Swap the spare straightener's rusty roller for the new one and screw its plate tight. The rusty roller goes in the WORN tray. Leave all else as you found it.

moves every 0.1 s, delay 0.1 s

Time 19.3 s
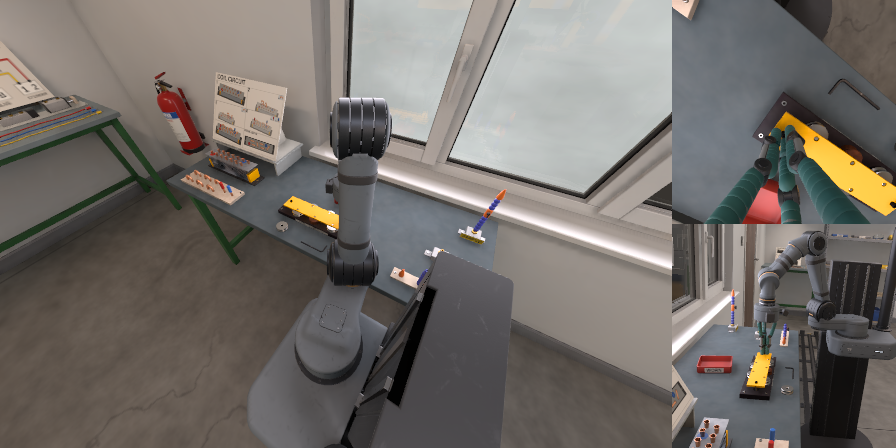C548 R511652386500600500443500418008e512542340 E441549

R500499501500441500500
R500499501501442500500
R500499501501442499500
R500499501501442499500
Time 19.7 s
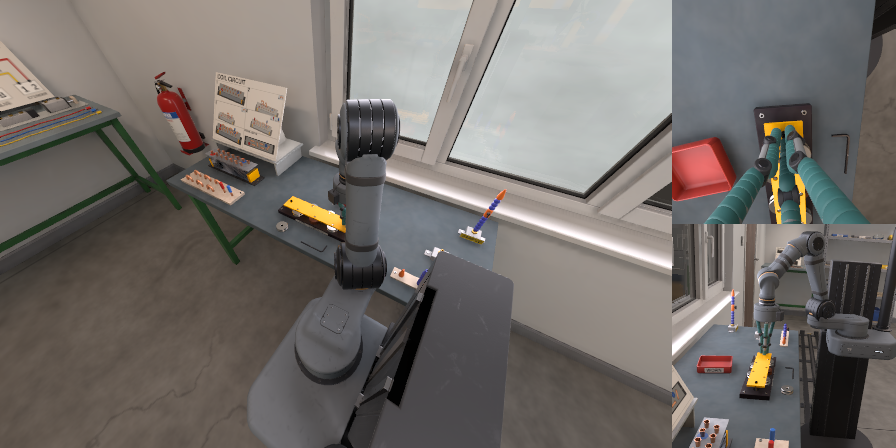C548 R511652386500600499527500404008e515542340 E441549

R500500501500454499500
R500500501500478500500
hold
R500500501501500500500
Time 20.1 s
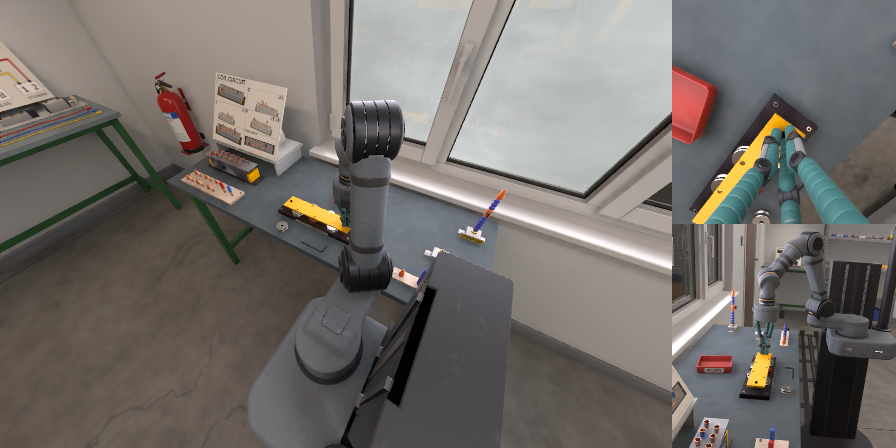C548 R511652386500600499578500438008e517543340 E441549

hold
hold
R500500501500500500510
hold
